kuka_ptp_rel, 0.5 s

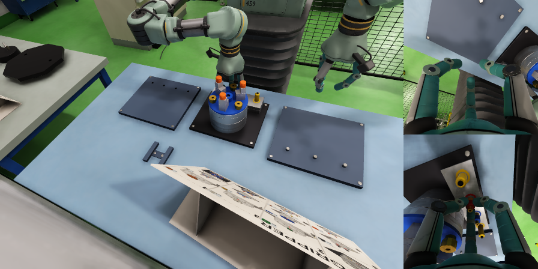R joints 80 19 -86 123 -136 117 111, 361 -29 60, -1 0 -100, -68 74 1, 11, tips 0 -13 146, 10 7 145, -12 7 146. L joints 96 57 -80 126 -122 125 -5, 387 261 177, 0 0 -100, 85 -53 0, 39, tips 0 28 147, 24 -14 147, -24 -14 147. Torso joints 372. Base. Camera 937 171 590, -52 -32 -79, -41 91 -10

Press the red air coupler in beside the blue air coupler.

R: PTP_REL {A1 -1.69, A2 0.22, A3 -1.20, A4 -0.73, A5 -1.64, A6 -1.23, A7 0.55}
R: GRIP(11.7)
R: SET_index({index_x -1.1, index_y -0.5, index_z -1.1})
R: SET_middle({middle_x 0.7, middle_y -0.9, middle_z -1.1})
L: PTP_REL {A1 -0.02, A2 -0.09, A3 -0.10, A4 -0.29, A5 -0.04, A6 -0.04, A7 -0.19}
L: GRIP(39.5)
